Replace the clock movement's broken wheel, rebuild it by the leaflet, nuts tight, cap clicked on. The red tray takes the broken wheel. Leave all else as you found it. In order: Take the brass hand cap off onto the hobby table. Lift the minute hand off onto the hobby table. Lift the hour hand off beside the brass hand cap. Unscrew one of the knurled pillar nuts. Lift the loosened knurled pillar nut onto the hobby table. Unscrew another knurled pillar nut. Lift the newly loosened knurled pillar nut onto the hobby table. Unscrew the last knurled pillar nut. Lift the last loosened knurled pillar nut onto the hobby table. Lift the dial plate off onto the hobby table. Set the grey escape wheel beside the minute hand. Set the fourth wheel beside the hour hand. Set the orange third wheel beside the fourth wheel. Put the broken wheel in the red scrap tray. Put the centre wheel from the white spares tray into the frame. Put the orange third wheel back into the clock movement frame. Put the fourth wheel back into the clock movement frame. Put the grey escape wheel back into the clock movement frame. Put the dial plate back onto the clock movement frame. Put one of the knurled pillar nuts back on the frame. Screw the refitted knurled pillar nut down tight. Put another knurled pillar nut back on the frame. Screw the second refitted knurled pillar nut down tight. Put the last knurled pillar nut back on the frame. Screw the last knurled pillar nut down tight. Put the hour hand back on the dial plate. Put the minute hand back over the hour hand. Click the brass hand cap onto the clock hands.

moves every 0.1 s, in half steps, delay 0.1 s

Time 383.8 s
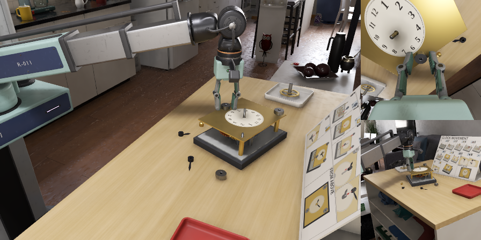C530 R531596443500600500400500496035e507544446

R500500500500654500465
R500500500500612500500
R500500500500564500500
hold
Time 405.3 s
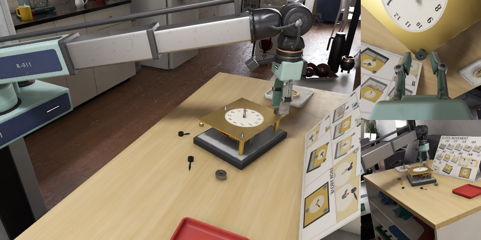C530 R567594434500600500492499600042e543541437

hold
R500508500
hold
R500502500500500500460
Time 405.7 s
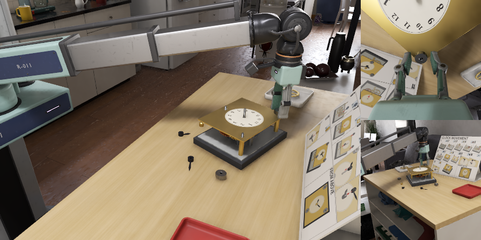C530 R567597434500600500492500600042e542544437

R500500500500500500460
R500500500500500500460
R500500500500500500461
hold
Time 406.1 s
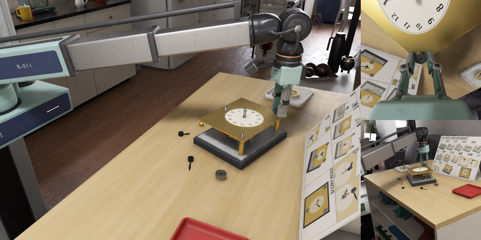C530 R567597434500600501492499600025e542544437

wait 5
R499500498
hold
hold
R499500498499450498500
R499500498499400498500
R499500498499360498500
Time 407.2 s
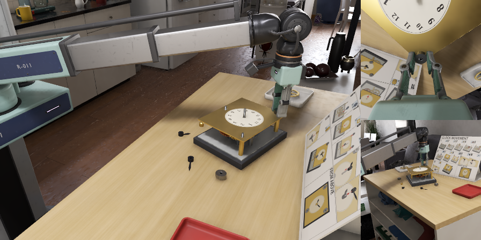C530 R567597434500600501491499600024e542544437

R499500498498346501500
R499500498498340501500
R499500498498338501500
R499500498499336498500
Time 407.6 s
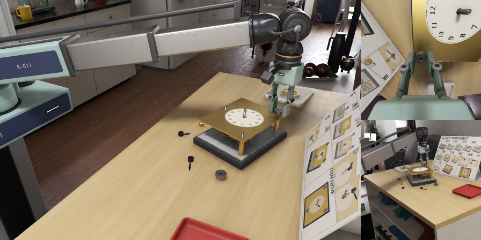C530 R567597434500600501420500560024e542544437

R499500498499336498500
R499500498499336498500
R499500498500336500500
R499500498500336500500
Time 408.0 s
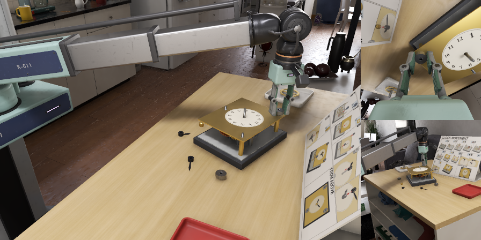C530 R567597434500600500401500486024e542544437

R499500498500336500500
R499500498500336500500
R499500498500336500500
R499500498500336500500
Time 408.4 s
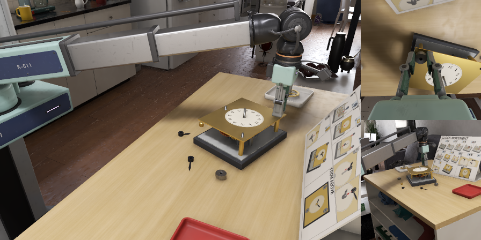C530 R567597434500600500449500414024e543544437

R499500498500336500500
R499500498500336500500
R499500498500336500500
R499500498500336500500
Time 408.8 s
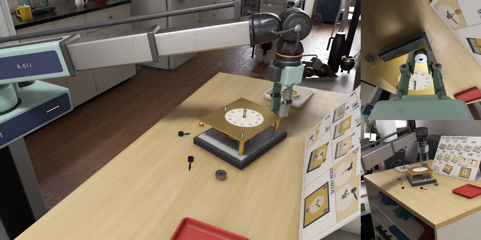C530 R567597434500600500546500411024e543544437

R499500498500336500500
R499500498500336500500
R499500498500336500500
R499500498500336500500
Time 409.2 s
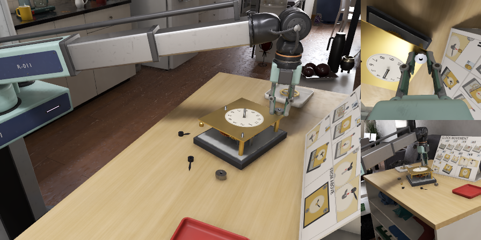C530 R567597434500600500598500481024e542544438

R499500498500336500500
R499500498500336500500
R499500498500344500510
R499500498500386500500
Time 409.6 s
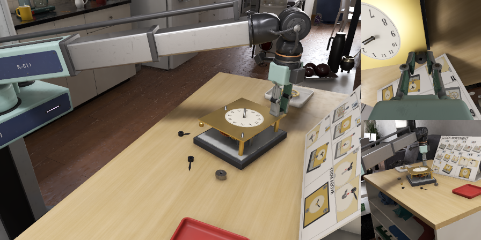C530 R567596434500600500576500565024e542544437

R499500498500434500500
hold
hold
hold
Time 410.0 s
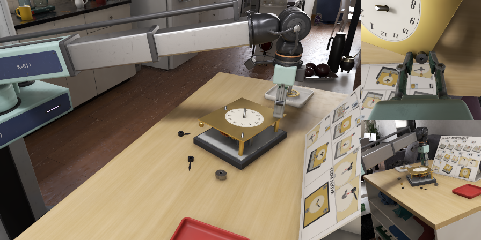C530 R567596434500600500536500593035e542544437

hold
hold
R500500500500550500500
R500500500500600500500
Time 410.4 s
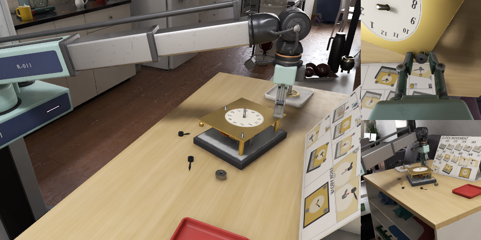C530 R567596434500600500536500593035e542544437

R500500500500638500500
R500500500500654500500
R500500500500660500500
R500500500500662500500
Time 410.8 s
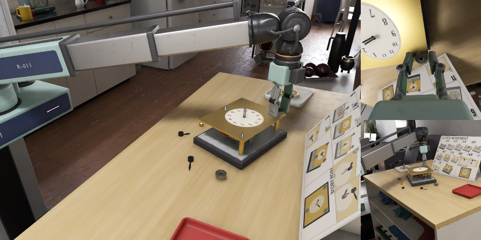C530 R567596434500600500583500555035e542543437

R500500500500662500500
R500500500500662500500
R500500500500662500500
R500500500500662500500
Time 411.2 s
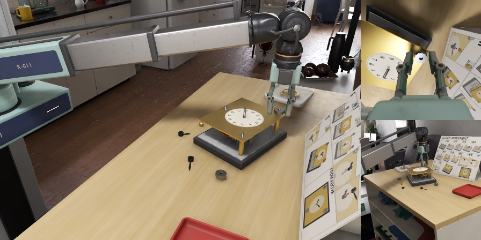C530 R567596434500600500591500459035e542543437

R500500500500664500500
R500500500500664500500
R500500500502662499500
R500500500502662499500
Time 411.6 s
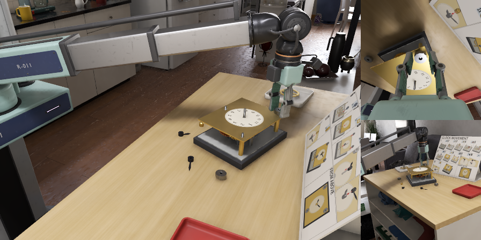C530 R567596434500600499525500403035e542543437

R502500499500662500500
R502500499500664500500
R500500500500664500500
R500500500500662500500
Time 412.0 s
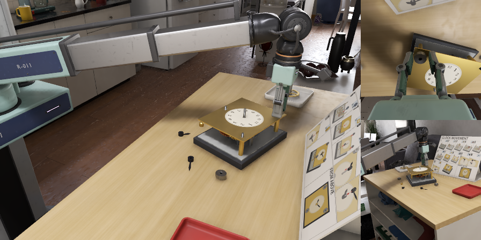C530 R567596434500600500440500420035e542543437

R500500500500662500500
R500500500500662500500
R500502500500662500500
R500500500500662500500
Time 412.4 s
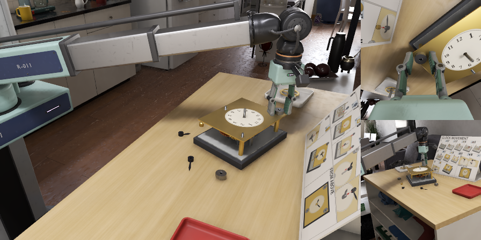C530 R567596434500600500400500498035e542543437

R500500500500664500500
R500500500500656500465
R500500500500614500500
hold
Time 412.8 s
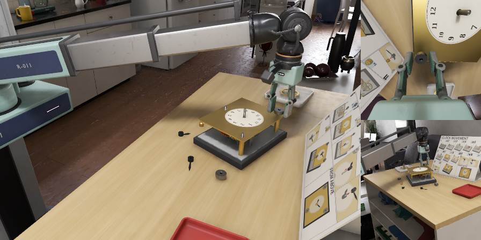C530 R567596434500600500434500575035e542544437

hold
hold
hold
R502500499499492498500
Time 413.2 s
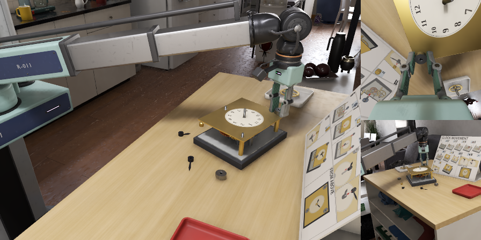C530 R567596434500600500449500586024e542544437

R502500499499452498500
R502500499499402498500
R502500499499364498500
R500500500499346498500
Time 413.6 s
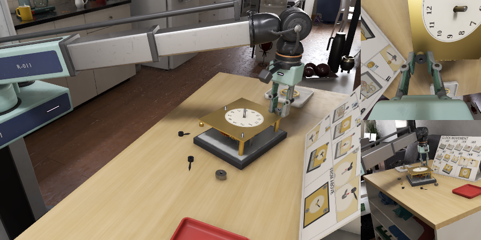C530 R567596434500600500425500567024e542544437

R500500500500340500500
R500500500500338500500
R500500500500338500500
R500500500500338500500
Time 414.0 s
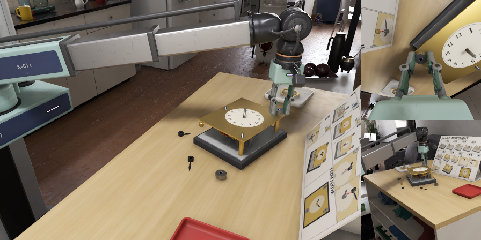C530 R567596434500600500401500485024e543543437

R499500498500338500500
R497500499500338500500
R497500499500338500500
R497500499500338500500
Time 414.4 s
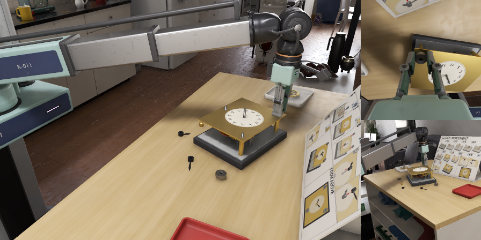C530 R567596434500600499450500414024e542543437

R497500499501336502500
R497500499501336502500
R496500497501336502500
R498500496501338502500
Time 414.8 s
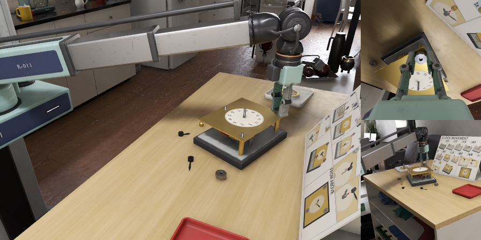C530 R567596434500600500526500403024e542543438

R498500496500338500500
R498500496500338500500
R498500496498338501500
R498500496498338501500
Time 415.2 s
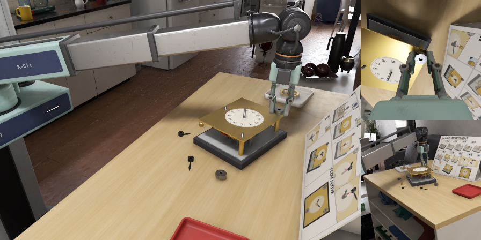C530 R567596434500600500596500471024e542543437

R498500496498336501500
R500500496498336501500
R500500496500338500500
R500500496500346500510
